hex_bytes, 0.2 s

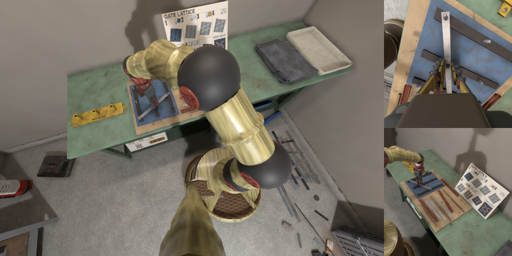R -228 669 414, 1 100 0, -74 0 67, 19. Base. Camera 717, 0 93 36, 100 0 0

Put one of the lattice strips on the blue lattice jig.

800800800800800800C3F800800800
